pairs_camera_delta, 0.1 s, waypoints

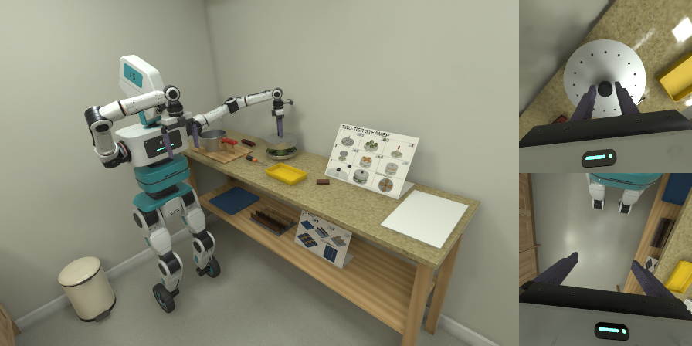R -344 -104 1337, 9 89 45, 69 -38 62, 128. L 136 -261 1918, 10 89 44, 12 43 -90, 46. Base. Camera 800, -9 -89 -45

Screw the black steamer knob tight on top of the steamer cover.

R: position x=+0 y=+0 z=-1 | L: position x=+0 y=-1 z=-1 rotation rx=+0.1 ry=-0.3 rz=+0.3 | base forward=+0 left=+0 turn_left=+0.0
